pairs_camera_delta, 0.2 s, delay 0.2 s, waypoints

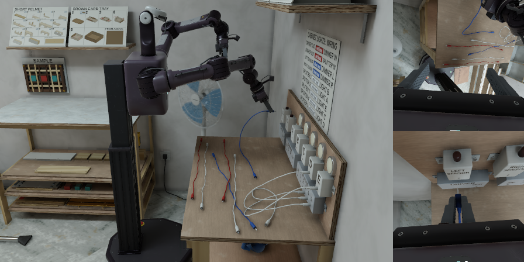R 387 -113 1772, 55 79 29, -4 37 -93, 10. L 162 -382 1906, 10 99 -14, -3 -14 -99, 110. Base. Camera 1622, -1 -93 -37

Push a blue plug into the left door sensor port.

R: position x=+14 y=+28 z=+6 rotation rx=+0.0 ry=+1.4 rz=+0.3 grip=-10 | L: position x=+0 y=+1 z=+0 | base forward=+0 left=+0 turn_left=+0.0
